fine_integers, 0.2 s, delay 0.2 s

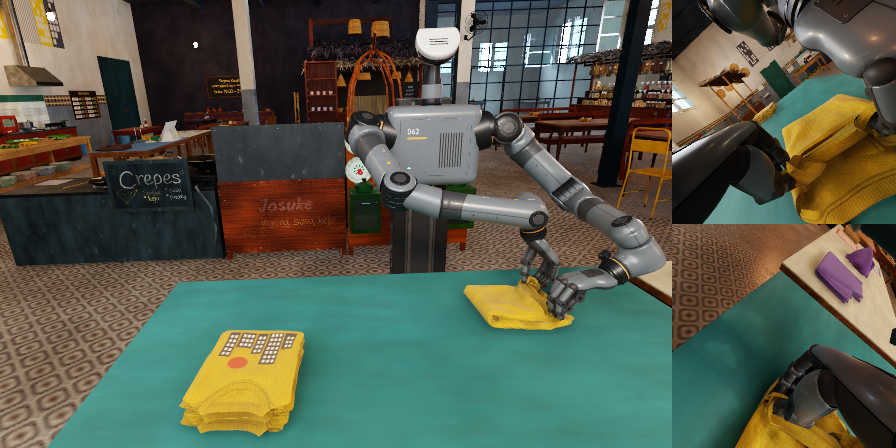R 334 241 847, 2 -33 -94, 1 94 -33, 6, tips 16 37 124, 25 59 125, 6 59 124, -14 58 120. L 496 242 845, 2 -35 -94, -9 93 -35, 4, tips 17 -38 123, 25 -58 125, 6 -58 125, -14 -58 121. Base. Camera 1348 -259 1367, -95 -4 -32, -3 100 -3
33353,24126,84655,154,30718,-5177,570,1600,3662,12368,2455,5875,12479,560,5890,12418,-1360,5841,12049,49562,24196,84535,-1409,30824,-5556,408,1703,-3782,12339,2451,-5831,12471,560,-5849,12470,-1356,-5815,12125,0,0,0

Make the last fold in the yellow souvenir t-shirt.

33459,24054,84629,166,30713,-5188,1196,1661,3158,12387,2458,6110,12477,560,6096,12500,-1369,6140,12060,49584,24111,84407,-1408,30827,-5568,1125,1700,-3203,12414,2460,-6127,12477,560,-6100,12517,-1364,-6198,12131,1,0,-1
